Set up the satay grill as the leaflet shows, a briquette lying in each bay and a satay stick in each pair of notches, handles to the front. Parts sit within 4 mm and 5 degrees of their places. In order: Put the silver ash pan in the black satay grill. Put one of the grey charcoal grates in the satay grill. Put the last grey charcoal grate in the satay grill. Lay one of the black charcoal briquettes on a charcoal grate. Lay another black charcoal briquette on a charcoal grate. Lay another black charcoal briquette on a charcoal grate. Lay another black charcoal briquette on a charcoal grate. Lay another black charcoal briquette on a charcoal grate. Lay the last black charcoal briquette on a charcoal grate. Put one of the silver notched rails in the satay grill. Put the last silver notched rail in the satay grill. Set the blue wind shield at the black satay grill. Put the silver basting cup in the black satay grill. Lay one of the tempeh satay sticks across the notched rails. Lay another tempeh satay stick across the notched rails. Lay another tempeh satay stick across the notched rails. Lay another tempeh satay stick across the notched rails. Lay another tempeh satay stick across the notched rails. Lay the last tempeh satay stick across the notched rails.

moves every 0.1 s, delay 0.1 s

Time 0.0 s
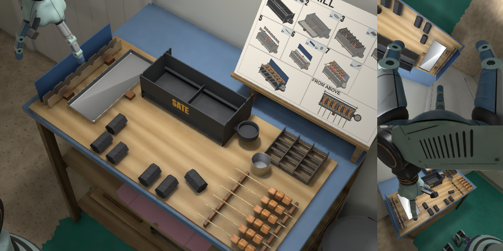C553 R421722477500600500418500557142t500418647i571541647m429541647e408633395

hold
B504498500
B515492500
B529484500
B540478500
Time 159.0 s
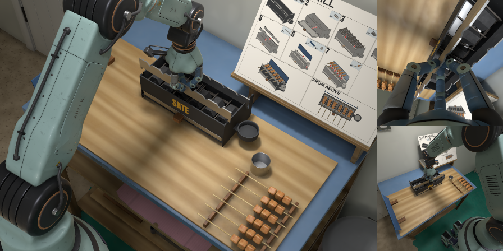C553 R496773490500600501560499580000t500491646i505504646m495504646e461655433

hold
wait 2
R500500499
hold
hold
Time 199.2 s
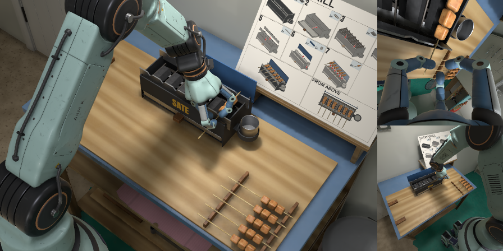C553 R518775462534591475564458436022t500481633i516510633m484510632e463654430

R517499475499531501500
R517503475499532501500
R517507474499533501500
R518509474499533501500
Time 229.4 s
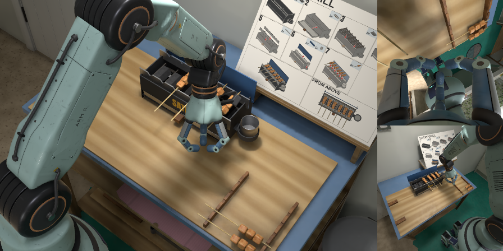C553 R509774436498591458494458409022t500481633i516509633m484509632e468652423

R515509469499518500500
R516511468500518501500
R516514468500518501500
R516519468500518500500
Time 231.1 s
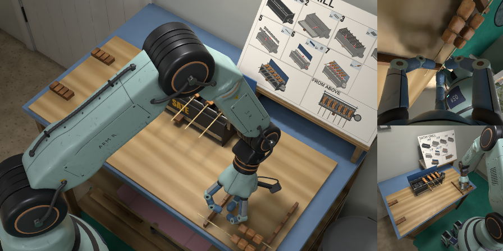C553 R522799407475591466446458427022t500481633i516509633m484509632e494669412

R500507500
R500514500500501500500t500506500i496498500m504498500
R500516500
R500514500i496498500m504498500
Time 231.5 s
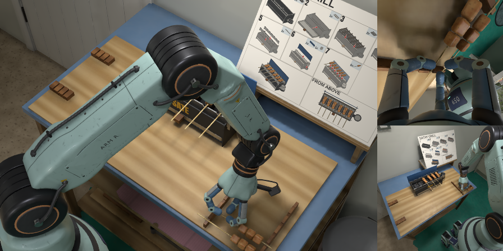C553 R522803407474591466445458428018t500484633i515508633m485508632e496671413

R500508500t500504500i496498500m504498500
Rt500504500i496498500m504498500
Rt500504500i496497500m504498500
Rt500505500i496497500m504497500
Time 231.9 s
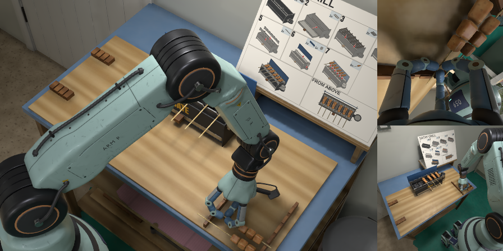C553 R522806407474591467445458428007t500489633i510506633m490506633e497674413

Rt500500499i496497500m504497500
Rt500499500i495497500m504497500
Rt500501499i499499499m501499499
Rt500505497i496497496m503498496
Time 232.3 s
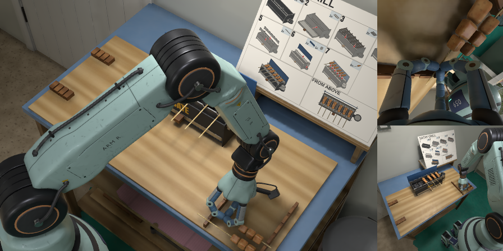C553 R522805407474591467445458428002t500489633i507504634m493504634e497674413

Rt500508496i493496493m507496494
Ri494496494
Rt500504498i497497497m503497498
R500501500
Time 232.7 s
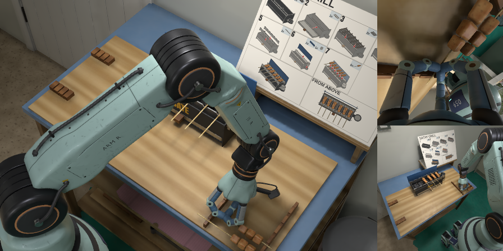C553 R522805407474591467445458428000t500492632i506505632m494505632e497674413

R500500500
R500492501
R498482503500498500500
R494471511500494500500
R489464520500490500500
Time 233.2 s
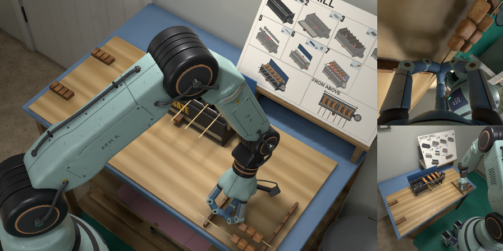C553 R522802408475591466446458427000t500492632i506505632m494505632e495671413

R484466528500485500500
R481470534499482501500
R481475536499482501500
R481479536500482500500
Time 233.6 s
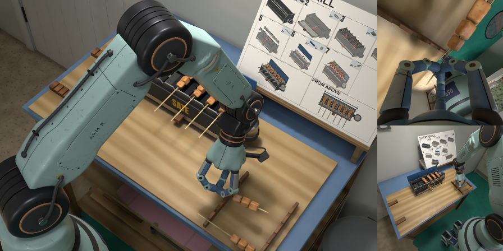C553 R516787419483591461463458417000t500492632i506505632m494505632e483660418

R480481536500481500500
R480484535500481501500
R480486536500481501500
R481487536500482500500
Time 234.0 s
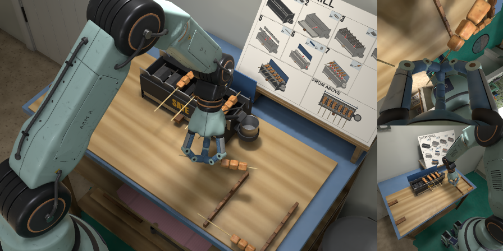C553 R507778435494590458488457410000t500492632i506505632m494505632e471655424

R480488536500481500500
R479490536500481500500
R480491536500482500500
R481492535500482500500
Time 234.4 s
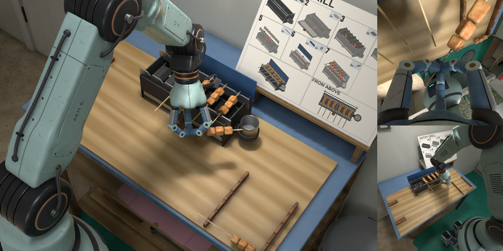C553 R499773451507590458514457411000t500492632i506505632m494505632e462653429

R480494535501481501500
R481495535501481501500
R480496536500481500500
R480498536500481500500
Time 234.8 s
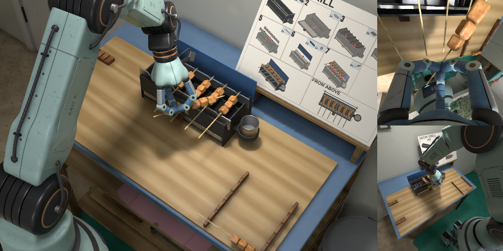C553 R491770467518591462540458419000t500492632i506505632m494505632e454653434

R480500536500481500500
R481503534501482500500
R481508534501482500500
R483512530500483500500
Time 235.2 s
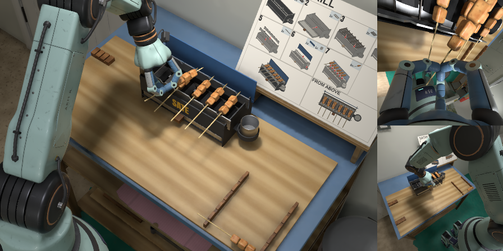C553 R482770483529590468561457433000t500492632i506505632m494505632e448656440

R488516522500488500500
R494516512501494500500
R498510505
hold
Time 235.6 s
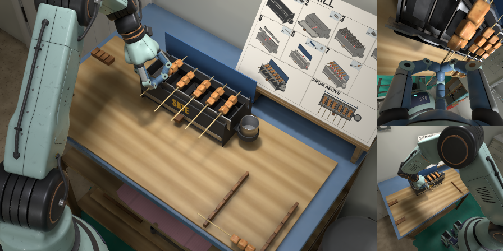C553 R477776494534590474572457446000t500492632i506505632m494505632e444662446

hold
R500500499
hold
hold
hold
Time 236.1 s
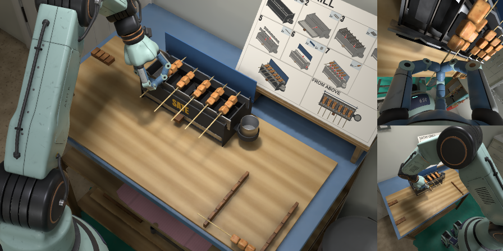C553 R477777494534590474572457446000t500492632i506505632m494505632e444662446

R500506502502499499500
R501512503503498498500
R501513501
R500511500501499500500
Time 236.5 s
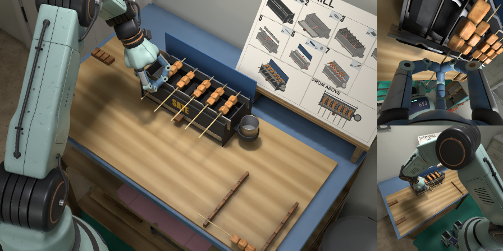C553 R477780495536590477572457446000t500492632i506505632m494505632e444663447

R500506500
hold
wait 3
Rt500502499i498498498m502498498
Rt500498500i502500499m498500499
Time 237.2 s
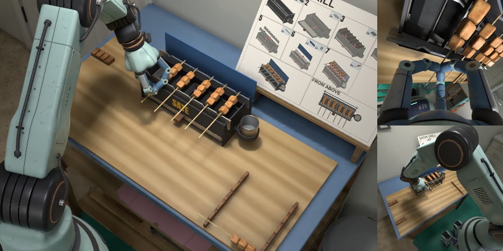C553 R477783495536591478573458446000t500492632i506505632m494505632e444664448

Rt500493500i506503500m493502500
Rt500492501i508503501m492503501
Rt500493501i506503501
hold
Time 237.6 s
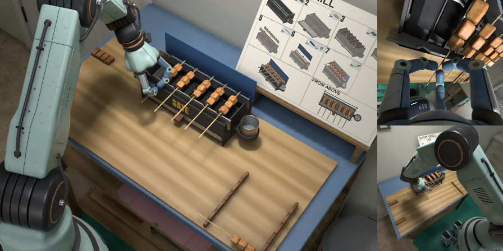C553 R477783495536591478573458446012t500485632i512507632m488507632e444664448

Rt500499500
hold
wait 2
R500493500t500497500i502501500m498502500
R500486499500501500500
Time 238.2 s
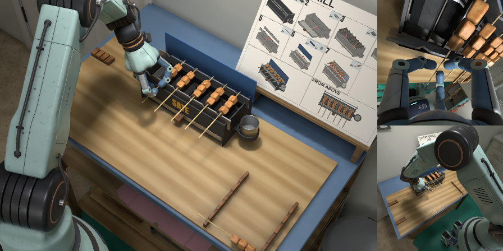C553 R477782495536591478573458446017t500483633i514508633m486508633e444664448

R503483493500504500500t500498500
R507483486499507500500i501501500
R511486476499512500500m499500500
R514490468500516500500
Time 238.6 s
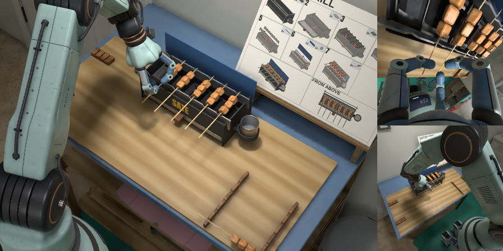C553 R479775490534591475568458440021t500481633i516509633m484510633e445660444

R517494464500518500500
R517496463499518501500
R517498463499518501500
R517499463499519500500
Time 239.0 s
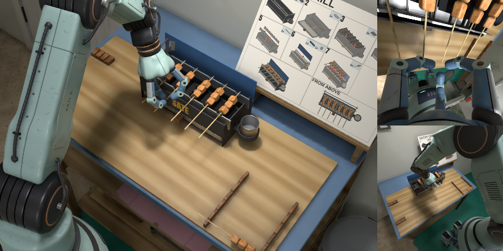C553 R486773474525591467550458424022t500481633i516510633m483510633e450655438

R517501463499519500500
R517502463499518500500
R517502463499518500500
R516503463499518501500
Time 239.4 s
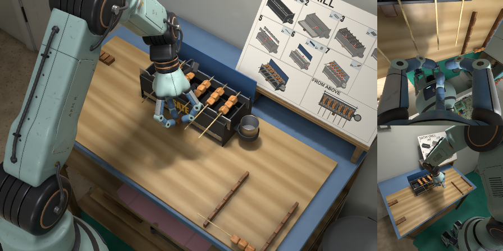C553 R493773457515591460527458413022t500481633i516510633m483510633e456652431

R517505463500518501500
R517506464500518500500
R517506463499518500500
R517507464499518500500
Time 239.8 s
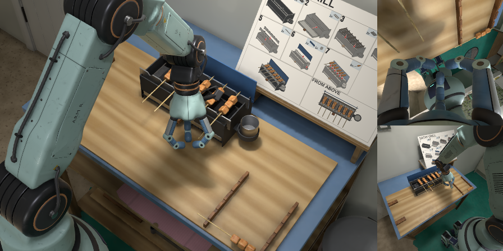C553 R500775440502591458502458409022t500481633i516510633m483510633e463651425

R517509463500518500500
R517510462500518500500
R516511463500518500500
R516514463500518500500
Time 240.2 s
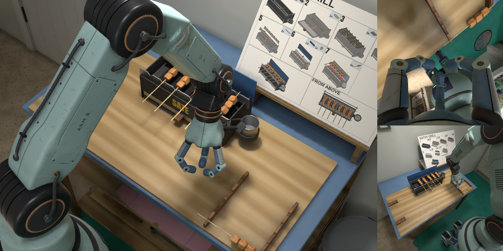C553 R507779424490591459477458412022t500481633i516510633m483510633e472652419

R517517463500518500500
R517520464499517500500
R516526466499516500500
R513529471500514500500
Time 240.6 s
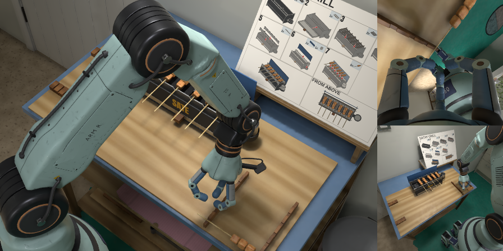C553 R514788407478590463454457422022t500481633i516510633m483510633e483657413

R508527481500509500500
R504521491500504500500
R501512497
R500503500
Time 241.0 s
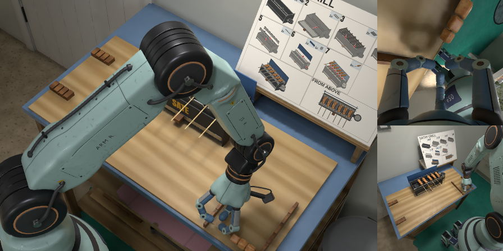C553 R517798400473590466446457428022t500481633i516510633m483510633e493666409

hold
hold
hold
R500507501500500499500
R500515501t500505500i496497500m504497500
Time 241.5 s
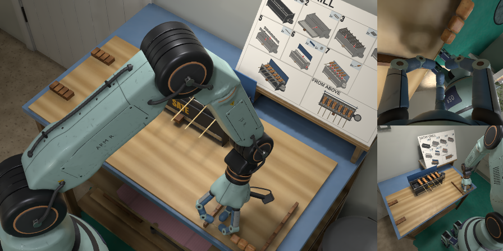C553 R517799400474590466446457428022t500481633i516510633m483510633e494666409

R501516500500499499500
R501513500t500505500i495497500m505497500
R499508500t500504500i495497500m505498500
Rt500504500i495497500m505498500
